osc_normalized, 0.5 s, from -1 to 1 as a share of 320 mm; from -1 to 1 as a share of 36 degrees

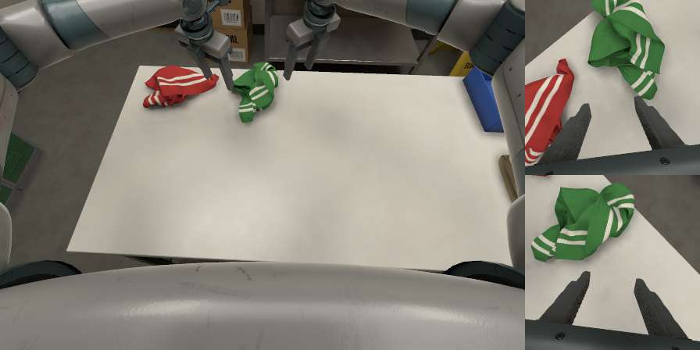R 738 -106 943, 17 11 -98, 56 -83 0, 70. L 697 129 942, 20 -8 -98, -52 -85 -3, 69. Base. Head 0 63. Camera 121 1 1461, 45 0 -89, 0 -100 0

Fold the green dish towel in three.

[0.000, 0.000, 0.000, 0.000, 0.000, 0.000, -0.10, -0.091, -0.114, -0.045, 0.371, -0.281, -0.196, 0.13, 0.000, 0.000, 0.000, 0.000, 0.000]
